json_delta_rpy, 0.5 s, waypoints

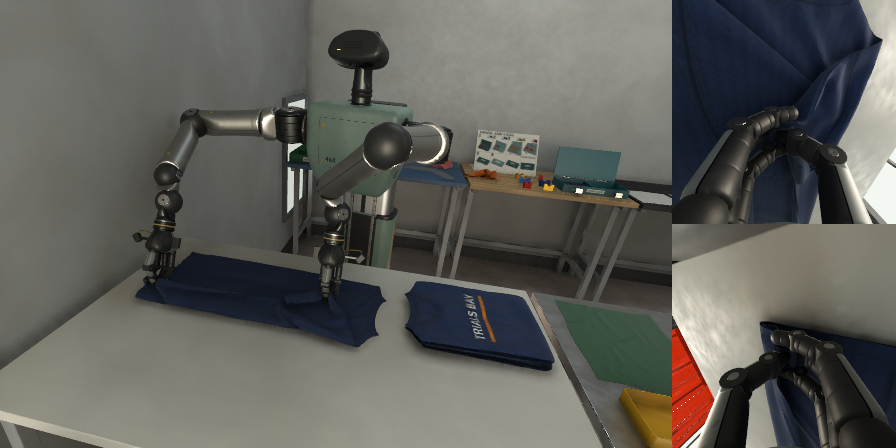R 549 -411 35, 48 12 -87, -84 -21 -50, 0, tips 0 -2 141, 23 -4 141, 0 14 148, -23 -2 143. L 371 60 41, 37 8 -93, 90 21 38, 0, tips 0 0 141, 23 6 141, 0 -15 149, -23 3 142. Base. Camera 1158 408 645, -84 -36 -41, -41 91 6

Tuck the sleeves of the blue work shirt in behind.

{"right": {"position": {"x": -0.6, "y": -0.8, "z": 3.0}, "rotation": {"roll": 0.0, "pitch": 0.6, "yaw": 0.0}, "grip": 0.35, "thumb": {"thumb_x": 0.0, "thumb_y": -29.6, "thumb_z": 4.0}, "index": {"index_x": 0.0, "index_y": 39.6, "index_z": 5.3}, "middle": {"middle_x": 0.0, "middle_y": 20.1, "middle_z": -1.2}, "ring": {"ring_x": 0.0, "ring_y": 30.7, "ring_z": 3.7}}, "left": {"position": {"x": -0.1, "y": -0.2, "z": 0.1}, "grip": 0.33, "thumb": {"thumb_x": 0.0, "thumb_y": 31.9, "thumb_z": 4.1}, "index": {"index_x": 0.0, "index_y": -39.7, "index_z": 5.5}, "middle": {"middle_x": 0.0, "middle_y": -14.8, "middle_z": -2.2}, "ring": {"ring_x": 0.0, "ring_y": -36.2, "ring_z": 4.9}}}
